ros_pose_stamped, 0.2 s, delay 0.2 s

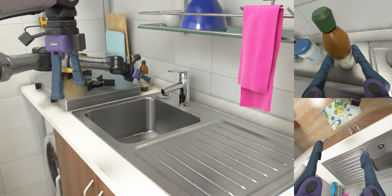R 436 88 256, 0 0 -100, 0 100 0, 100. L 438 907 66, 44 75 -49, 86 -51 0, 43. Camera 744 -507 435, -19 93 -31, 98 19 -3
right_pose: {position: {x: 0.4362, y: 0.0880, z: 0.2555}, orientation: {x: 0.001, y: -1.000, z: 0.000, w: 0.000}}
right_gripper: {position: 0.1000}
left_pose: {position: {x: 0.4376, y: 0.9073, z: 0.0655}, orientation: {x: -0.749, y: -0.428, z: -0.439, w: 0.252}}
left_gripper: {position: 0.0431}

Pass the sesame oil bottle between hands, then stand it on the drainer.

right_pose: {position: {x: 0.4362, y: 0.0879, z: 0.2556}, orientation: {x: 0.001, y: -1.000, z: 0.000, w: 0.000}}
left_pose: {position: {x: 0.4376, y: 0.9073, z: 0.0775}, orientation: {x: -0.749, y: -0.428, z: -0.439, w: 0.252}}
left_gripper: {position: 0.0381}
